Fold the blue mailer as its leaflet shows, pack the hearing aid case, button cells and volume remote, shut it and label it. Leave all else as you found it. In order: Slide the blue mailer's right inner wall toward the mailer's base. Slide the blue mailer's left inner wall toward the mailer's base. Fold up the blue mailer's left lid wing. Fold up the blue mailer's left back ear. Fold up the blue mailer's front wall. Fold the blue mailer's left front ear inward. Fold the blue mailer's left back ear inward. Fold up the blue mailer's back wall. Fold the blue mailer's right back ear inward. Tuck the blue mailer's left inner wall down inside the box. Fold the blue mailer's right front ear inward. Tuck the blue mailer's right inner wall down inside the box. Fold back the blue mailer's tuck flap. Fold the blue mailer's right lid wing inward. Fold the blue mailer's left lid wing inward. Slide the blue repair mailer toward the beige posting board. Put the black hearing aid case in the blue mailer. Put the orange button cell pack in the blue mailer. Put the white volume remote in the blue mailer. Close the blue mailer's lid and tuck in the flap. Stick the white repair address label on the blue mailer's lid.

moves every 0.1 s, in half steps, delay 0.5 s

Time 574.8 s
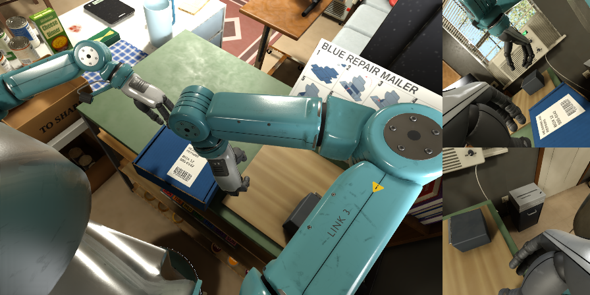C560 R522627308546576546507549413034t515523624i521571625m504572625e558561285 L471636346535593487413538533021t513471624i523436626m504435626e372616334

L474484511e484484498
hold
hold
L500502500
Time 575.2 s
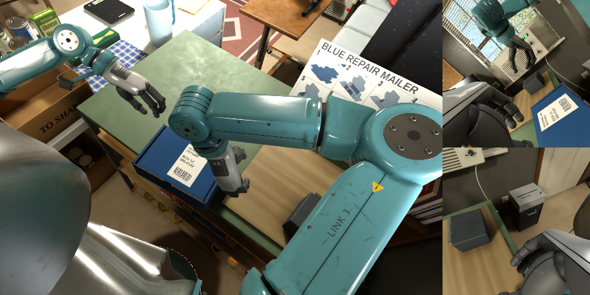C560 R522627308546576546507549413044t515518624i521577625m504577625e558561285 L462631350535593487413538533034t515477624i521429626m504428626e366613333

hold
hold
hold
R500498498
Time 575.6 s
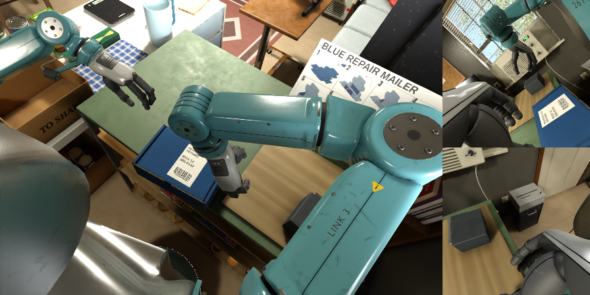C560 R522627308546576546507549413047t515516624i521578625m504577625e558561285 L456627352535593487413538533041t515481624i521425626m504425626e362611333

hold
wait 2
L511522454510508502500
L520544407520514503500
L523556383526516503500
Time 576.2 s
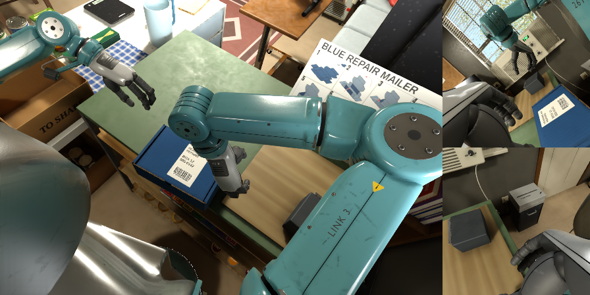C560 R522627308546576546507549413047t515516624i521578625m504577625e558561285 L456628352535593487413537533041t515481624i521425626m504425626e362611333

L523554383526516503500
L523554383526516503500
L523554385524516503500
L523552393522516503500
L526554409518514504500
